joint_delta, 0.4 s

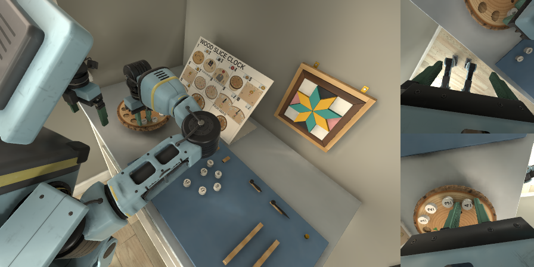R joints 142 30 -93 101 -77 92 2, 519 -109 63, 0 0 -100, -94 35 0, 32. L joints 148 10 -76 107 -66 100 -78, 370 -17 161, 0 0 -100, 0 -100 0, 110. Torso joints 226. Base. Camera 62 -487 624, 66 20 -73, 41 -91 12

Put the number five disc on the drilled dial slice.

R513507511499514517492500 B500500500
